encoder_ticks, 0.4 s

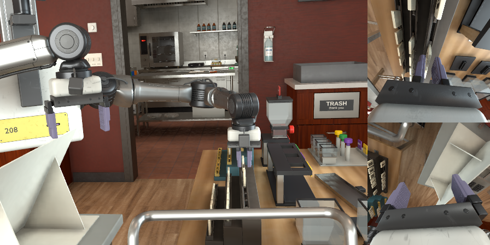R joints 103 6 -84 72 -80 101 -112, 552 46 357, 0 0 -100, 0 -100 0, 94. L joints 42 81 -42 99 84 -91 -20, 433 548 162, 0 0 -100, 57 82 0, 18. Torso joints 280. Base. Camera 1329 -110 508, -87 45 -19, 46 88 -5
3219,2111,1092,2870,1140,3193,777,94,2523,2970,1566,3172,2998,1018,1820,18,280,0,0,2048

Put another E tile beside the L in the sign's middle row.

3219,2111,1092,2870,1140,3193,777,94,2507,2967,1558,3168,2991,1040,1819,18,280,0,0,2048
